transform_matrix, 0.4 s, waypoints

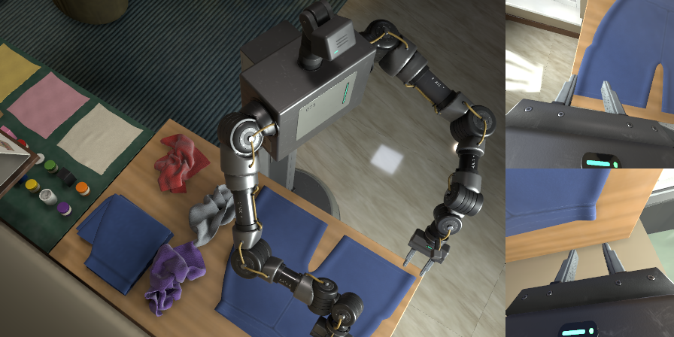R 626 -411 935, 20 -58 -79, 95 32 0, 46. L 612 1 957, 18 -53 -83, -95 -32 0, 46. Base. Camera 656 -631 2482, -37 26 -89, 61 79 -3
right matrix: -0.256 0.946 0.200 0.626 0.747 0.325 -0.581 -0.411 -0.614 0.000 -0.789 0.935; gripper: 0.046
left matrix: 0.264 -0.947 0.180 0.612 -0.786 -0.320 -0.529 0.001 0.559 -0.002 -0.829 0.957; gripper: 0.046
base: 0.000 0.000 0.000

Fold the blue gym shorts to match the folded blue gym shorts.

right matrix: -0.262 0.946 0.192 0.637 0.765 0.325 -0.556 -0.425 -0.588 0.001 -0.809 0.910
left matrix: 0.265 -0.947 0.180 0.624 -0.786 -0.320 -0.529 -0.001 0.559 -0.002 -0.829 0.921
